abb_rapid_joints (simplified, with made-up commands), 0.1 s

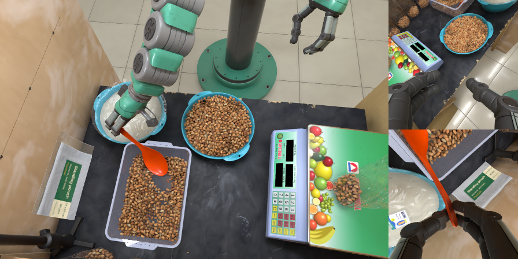R joints 9 19 -9 13 -32 19 53, 856 -347 155, 34 -54 -77, 76 -33 56, 0, tips 0 -8 145, 12 6 146, -12 4 146. L joints -4 2 9 31 -3 6 33, 599 126 260, 50 -28 -82, -76 -60 -26, 39, tips 0 29 146, 12 -28 147, -12 -27 147. Camera 1116 -62 832, -38 -10 -92, -14 99 -4
T_ROB_R: MoveAbsJ [8.5,19.3,-9.1,12.8,-31.7,18.8,53.3], v10, fine, tool0;
T_ROB_R: g_MoveTo 0.0;
T_ROB_R: Set_thumb [0.0,-7.6,144.9];
T_ROB_R: Set_index [11.5,5.6,146.4];
T_ROB_R: Set_middle [-11.5,4.3,146.0];
T_ROB_L: MoveAbsJ [-4.1,2.2,9.4,31.1,-2.6,6.1,33.0], v10, fine, tool0;
T_ROB_L: g_MoveTo 39.1;
T_ROB_L: Set_thumb [0.0,28.6,145.9];
T_ROB_L: Set_index [11.5,-27.9,146.7];
T_ROB_L: Set_middle [-11.5,-27.3,146.6];

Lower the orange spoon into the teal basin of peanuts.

T_ROB_R: MoveAbsJ [8.5,19.3,-9.1,12.8,-31.7,18.9,53.2], v10, fine, tool0;
T_ROB_R: Set_thumb [0.0,-1.8,142.5];
T_ROB_R: Set_index [11.5,-4.2,142.2];
T_ROB_R: Set_middle [-11.5,3.0,145.5];
T_ROB_L: Set_thumb [0.0,28.5,145.9];
T_ROB_L: Set_index [11.5,-27.7,146.7];
T_ROB_L: Set_middle [-11.5,-27.2,146.7];
